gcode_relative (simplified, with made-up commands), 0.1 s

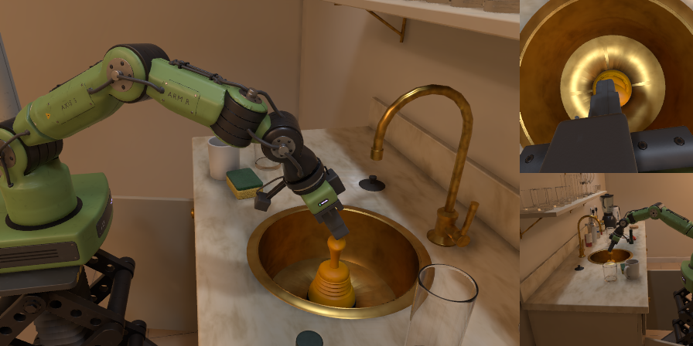R 600 -228 47, 50 2 -86, 6 -100 1, 0. Camera 362 -807 468, 14 88 -45, 99 -16 -1

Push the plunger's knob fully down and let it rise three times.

G91 G1 X0.3 Y-0.1 Z5.0 A0.0 B0.0 C0.0 S0.3
